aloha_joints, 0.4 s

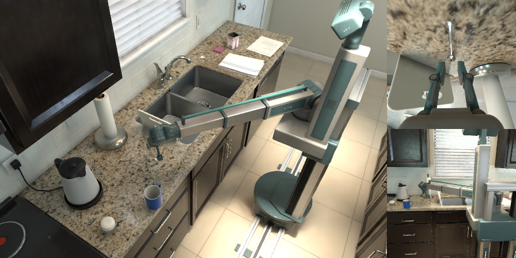R joints -53 91 210 210 -32 -89 87, 674 640 75, 44 -29 -85, 55 83 0, 26. Torso joints 684. Camera -81 1452 1281, 37 -61 -70, -85 -53 1
[-0.934, 1.580, 0.210, 0.210, -0.560, -1.549, 1.521, 0.27, 0.684]

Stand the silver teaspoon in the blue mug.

[-0.935, 1.544, 0.210, 0.210, -0.560, -1.517, 1.541, 0.27, 0.684]
